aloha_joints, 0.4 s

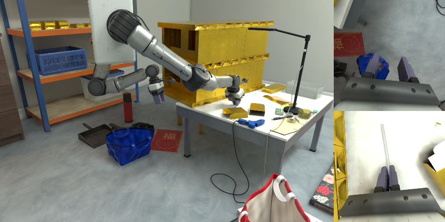R joints 51 4 -57 45 -139 50 4, 693 -30 420, 43 26 -87, 51 -86 0, 5. L joints -24 -6 -26 133 -7 -99 162, 244 48 451, 18 -23 -96, -60 -80 8, 47. Torso joints 13. Base. Camera -78 -1262 936, 25 89 -38, 96 -27 -1
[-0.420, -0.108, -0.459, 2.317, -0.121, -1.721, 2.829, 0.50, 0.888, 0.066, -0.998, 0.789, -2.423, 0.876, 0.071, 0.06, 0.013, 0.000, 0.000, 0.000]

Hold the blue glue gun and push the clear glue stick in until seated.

[-0.420, -0.108, -0.460, 2.317, -0.122, -1.721, 2.830, 0.50, 0.874, 0.178, -0.997, 1.048, -2.443, 1.014, 0.171, 0.00, 0.013, 0.000, 0.000, 0.000]
